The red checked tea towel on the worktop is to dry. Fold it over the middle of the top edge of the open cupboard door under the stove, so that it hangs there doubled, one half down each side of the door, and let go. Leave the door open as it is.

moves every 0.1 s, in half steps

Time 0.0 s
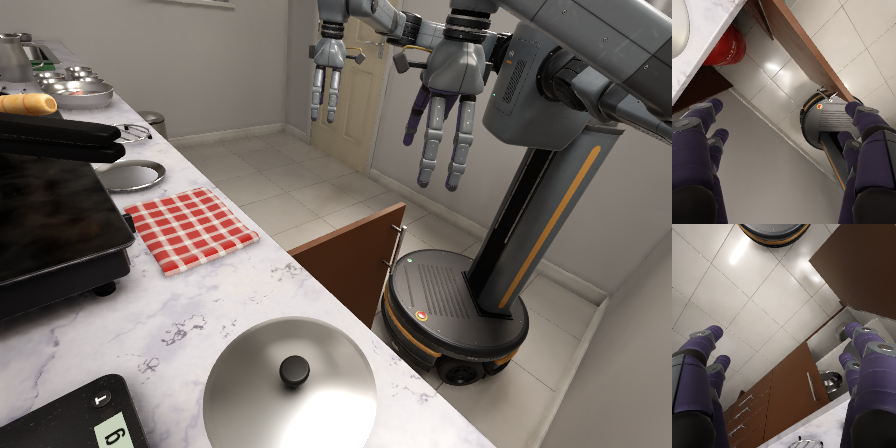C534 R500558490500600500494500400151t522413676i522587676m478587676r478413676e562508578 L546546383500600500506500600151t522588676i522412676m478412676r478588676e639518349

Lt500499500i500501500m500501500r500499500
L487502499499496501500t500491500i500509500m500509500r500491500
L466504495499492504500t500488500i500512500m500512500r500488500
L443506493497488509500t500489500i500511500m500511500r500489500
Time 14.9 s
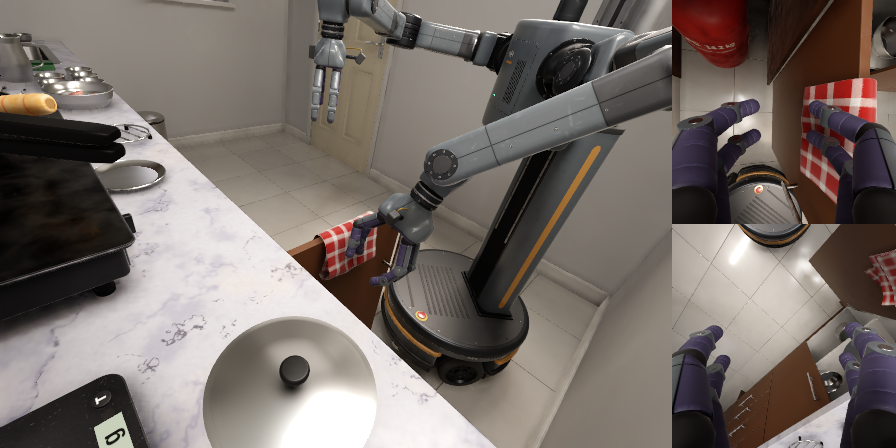C534 R500558490500600500494500400151t522413676i522587676m478587676r478413676e562508578 L532609382456590493436474572062t522540676i522459676m478459676r478541676e634481355

L512450487496500496500
L511430488494500494500
L508414491491500492500
L504404496491500492500
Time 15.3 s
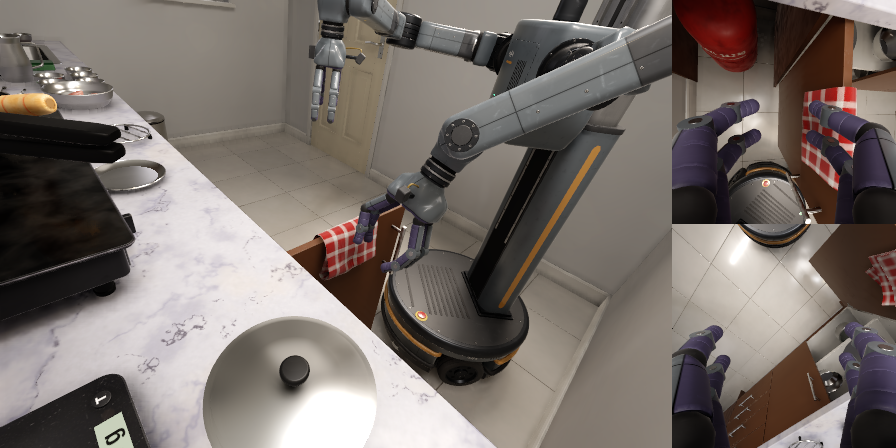C534 R500558490500600500494500400151t522413676i522587676m478587676r478413676e562508578 L534597380459591489435479573062t522540676i522459676m478459676r478541676e639469360

L501406499491500492500
L500414500493500493500
L500432500494500494500
L500452500496500496500
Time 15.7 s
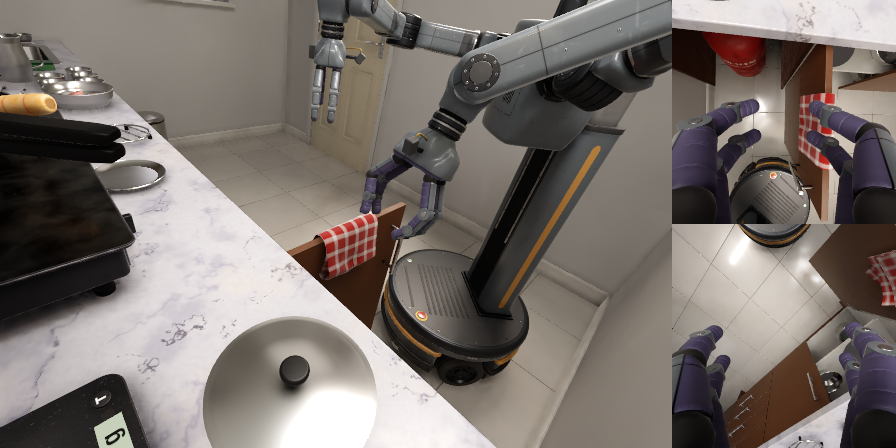C534 R500558491500600500494500400151t522413676i522587676m478587676r478413676e562508578 L535576379465592483434488574062t522540676i522459676m478459676r478541676e646462365

L500474500
hold
hold
hold
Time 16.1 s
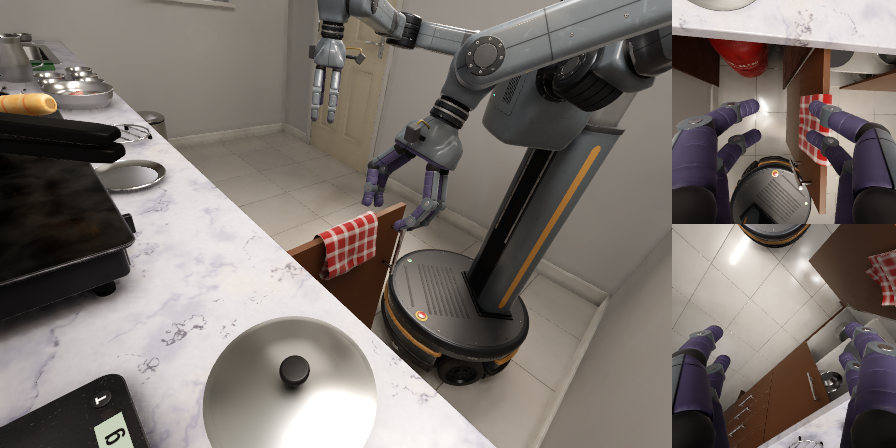C534 R500558490500600500494500400151t522413676i522587676m478587676r478413676e562508578 L535573379465592482434489574062t522540676i522459676m478459676r478541676e647461366

hold
hold
hold
hold
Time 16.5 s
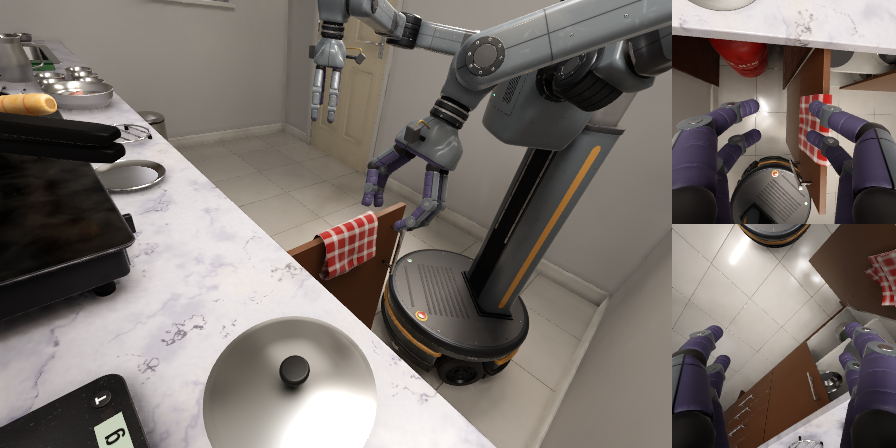C534 R500558490500600500494500400151t522413676i522587676m478587676r478413676e562508578 L535573379465592482434489574062t522540676i522459676m478459676r478541676e647461366

hold
hold
hold
hold
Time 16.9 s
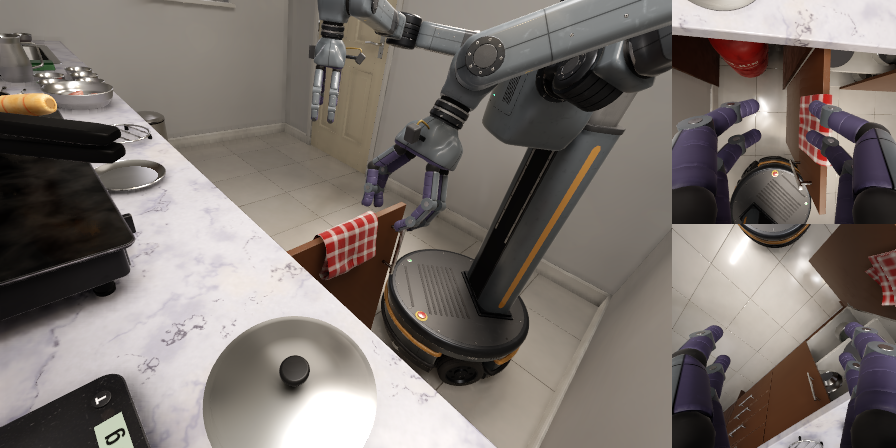C534 R500558490500600500494500400151t522413676i522587676m478587676r478413676e562508578 L535573379465592482434489574062t522540676i522459676m478459676r478541676e647461366

done
